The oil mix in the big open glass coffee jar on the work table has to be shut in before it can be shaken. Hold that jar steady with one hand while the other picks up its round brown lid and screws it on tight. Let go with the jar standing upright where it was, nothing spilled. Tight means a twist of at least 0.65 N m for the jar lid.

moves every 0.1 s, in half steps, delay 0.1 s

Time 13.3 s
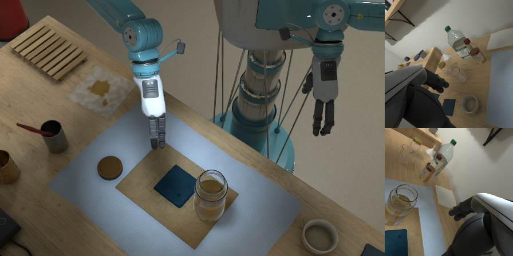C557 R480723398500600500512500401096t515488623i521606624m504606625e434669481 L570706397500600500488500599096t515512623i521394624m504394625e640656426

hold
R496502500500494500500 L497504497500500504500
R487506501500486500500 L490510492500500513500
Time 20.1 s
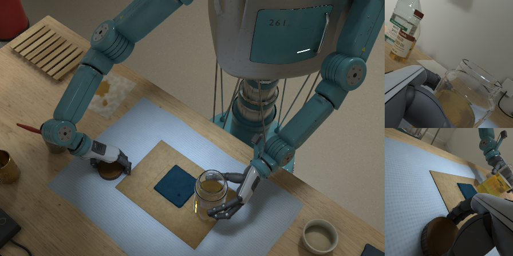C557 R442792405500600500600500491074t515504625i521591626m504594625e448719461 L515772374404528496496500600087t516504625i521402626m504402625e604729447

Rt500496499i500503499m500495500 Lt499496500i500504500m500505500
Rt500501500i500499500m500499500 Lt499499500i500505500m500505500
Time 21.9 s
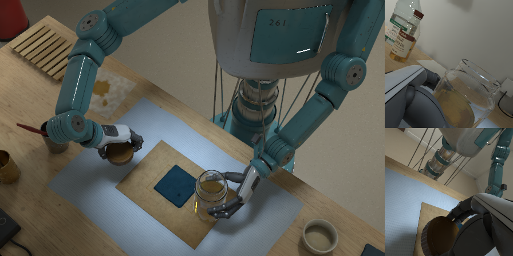C557 R454758400499600500591501542067t515506625i521588625m504588625e442706456 L515772374404528496496500600078t515499624i521406626m504405625e604730447

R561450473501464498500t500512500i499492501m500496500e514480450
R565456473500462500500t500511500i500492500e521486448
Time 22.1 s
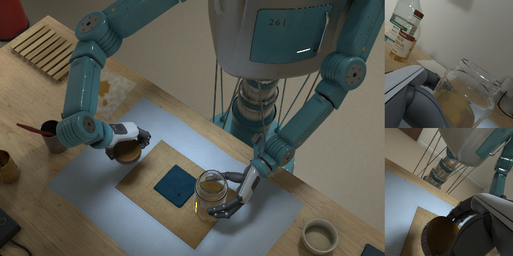C557 R460752397500600500584500554067t515506625i521588625m504588625e442704451 L515772374404528496496500600078t515498624i521405626m504405625e604729447

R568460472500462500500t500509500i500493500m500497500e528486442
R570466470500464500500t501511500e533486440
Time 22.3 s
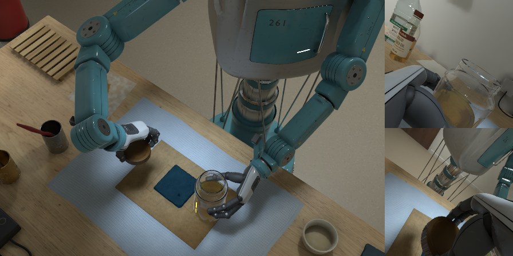C557 R467748394499600500576501566067t515506625i521588626m504587625e444702446 L515772374404528496496500600078t515498624i521405626m504405625e604730447

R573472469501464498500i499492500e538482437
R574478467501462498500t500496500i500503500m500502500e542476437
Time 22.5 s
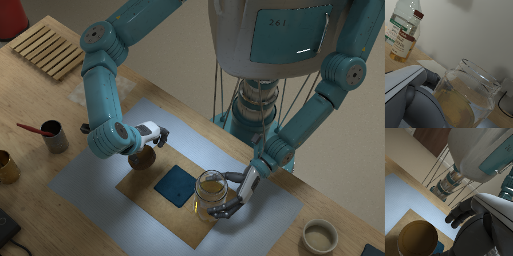C557 R475744391499600500566501575056t515513625i521583625m504585625e447700439 L515772374404528496496500600078t515498624i521405626m504405625e604729447

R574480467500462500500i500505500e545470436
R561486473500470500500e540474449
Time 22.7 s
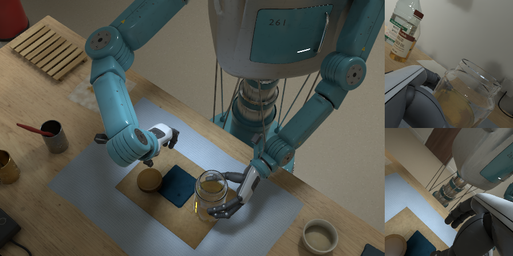C557 R482742387500600500555500584058t515512625i521584626m504586625e452698433 L515772374404528496496500600078t515498624i521405626m504405625e604729447

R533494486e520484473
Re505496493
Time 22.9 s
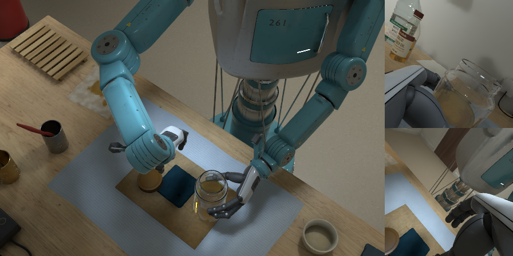C557 R488741385499600500546500589064t515507625i521586625m504587625e456695427 L515772374404528496496500600078t515498624i521405626m504405625e604729447

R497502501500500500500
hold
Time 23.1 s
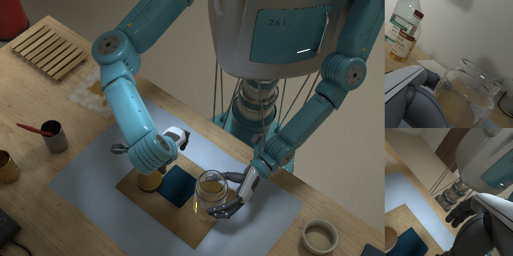C557 R488741385500600500546500589065t515507625i521586625m504587625e457694426 L515772374404528496496500600078t515498624i521405626m504405625e604730447

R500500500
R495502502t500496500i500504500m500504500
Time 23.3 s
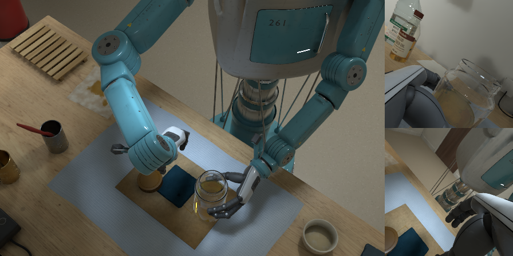C557 R488741385499600500546500589065t515507625i521586625m504587625e457694426 L515772374404528496496500600078t515498624i521405626m504405625e605730447

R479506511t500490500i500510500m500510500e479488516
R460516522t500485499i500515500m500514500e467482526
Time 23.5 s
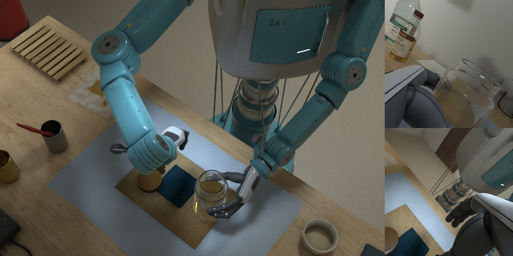C557 R487741385499600500546500589069t515505625i521589625m504589625e457694426 L515772374404528496496500600078t515498624i521405626m504405625e604730447

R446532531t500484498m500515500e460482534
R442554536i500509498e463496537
